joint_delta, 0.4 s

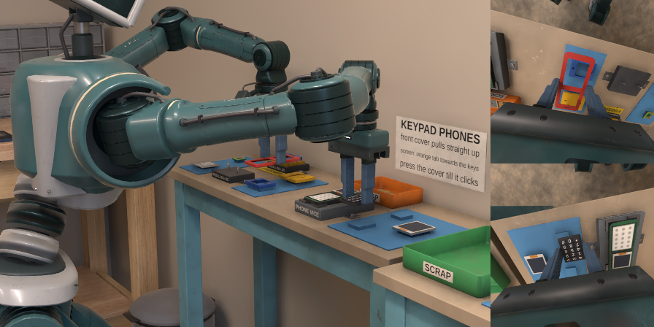R joints 104 47 -98 101 -80 91 -138, 462 -214 59, 0 0 -100, -20 98 0, 39. L joints 116 27 -109 102 111 -79 78, 431 83 75, 0 0 -100, -16 99 0, 49. Torso joints 285. Base. Camera -262 -1448 440, 37 90 -22, 92 -38 -2

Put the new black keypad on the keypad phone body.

R512390499496528483623497 L500500500499501499500493
